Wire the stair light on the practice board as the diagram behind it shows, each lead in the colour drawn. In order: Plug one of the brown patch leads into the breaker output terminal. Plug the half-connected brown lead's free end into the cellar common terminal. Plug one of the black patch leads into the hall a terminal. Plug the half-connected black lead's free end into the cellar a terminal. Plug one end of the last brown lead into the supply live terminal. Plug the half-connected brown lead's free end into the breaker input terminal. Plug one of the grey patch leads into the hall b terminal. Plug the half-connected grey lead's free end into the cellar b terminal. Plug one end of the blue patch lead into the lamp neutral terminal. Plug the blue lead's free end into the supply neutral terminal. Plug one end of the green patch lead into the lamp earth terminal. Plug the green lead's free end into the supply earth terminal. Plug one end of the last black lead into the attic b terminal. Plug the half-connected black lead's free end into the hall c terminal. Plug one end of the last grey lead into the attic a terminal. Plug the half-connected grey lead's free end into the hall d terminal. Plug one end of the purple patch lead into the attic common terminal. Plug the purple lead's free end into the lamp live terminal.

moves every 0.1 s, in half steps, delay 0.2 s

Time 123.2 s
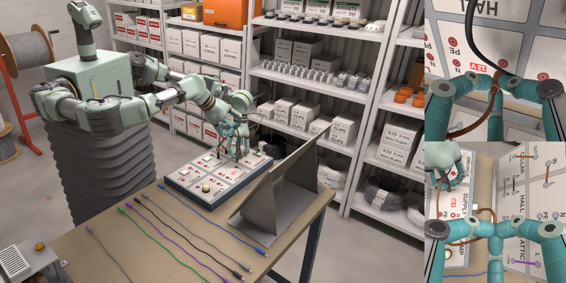C530 R519636500558577527543500410000t500491634i506504634m494504634e429595441 L527690537493595470513531594008t500512644i511494643m490495643e497639616

L496504496508500500500
L496508496510500498500
L496508496512500497500
L496510496510500498500
L496510496508500500500
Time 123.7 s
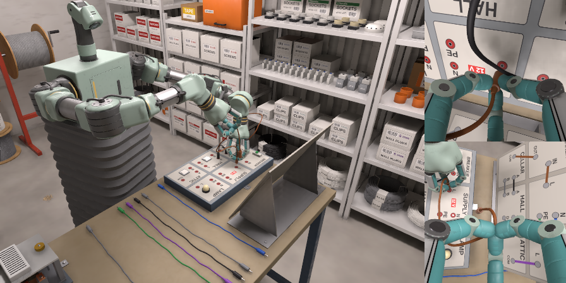C530 R519636500558577527543500410000t500491634i506504634m494504634e429595441 L527691536493596474513527596008t500512644i511494643m490495643e497638614

L496510498
L496510500
L496510500
L496512500
L496514502
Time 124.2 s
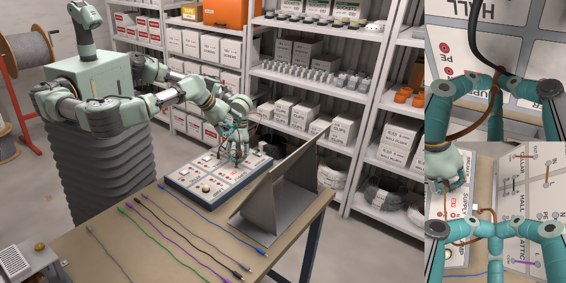C530 R519636500558577527543500410000t500491634i506504634m494504634e429595441 L526694536494597478513522597008t500512644i511494643m490495643e498638612

L496516502
L494516502
L494518502
L492522504
L494524504
